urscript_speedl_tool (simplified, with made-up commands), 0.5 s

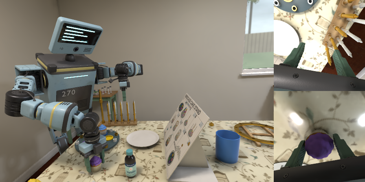R -217 443 587, -1 100 1, 66 0 75, 62. L -103 239 998, 0 100 0, -7 0 100, 66. Base. Camera 470, -1 19 98, 100 6 0

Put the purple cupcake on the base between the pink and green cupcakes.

right: speedl(in_tool([0.000, -0.002, 0.004, 0.00, 0.01, 0.00]), a=5)
right: rq_move(125)
left: speedl(in_tool([0.000, 0.000, 0.000, 0.00, 0.00, 0.00]), a=5)
left: rq_move(103)
set_base([0.000, 0.000, 0.000])
